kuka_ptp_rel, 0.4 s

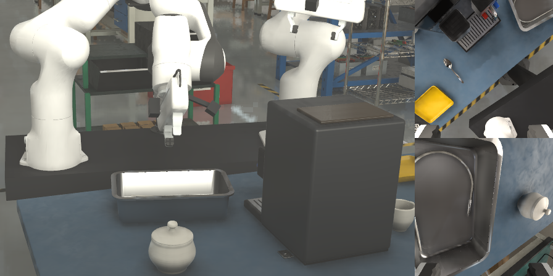R joints 126 55 -85 143 73 27 81, 509 -122 171, 53 -9 -84, 84 -2 53, 80. L joints 44 -26 -22 129 -4 71 -191, 475 211 390, 2 -12 -99, -57 -82 9, 80. Camera 1919 -439 652, -91 26 -32, 26 96 3

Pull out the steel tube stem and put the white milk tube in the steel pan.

R: PTP_REL {A1 2.88, A2 0.34, A3 -0.74, A4 1.39, A5 1.30, A6 -2.51, A7 -1.22}
L: PTP_REL {A1 0.02, A2 0.12, A3 -0.03, A4 -0.08, A5 0.03, A6 -0.01, A7 -0.02}
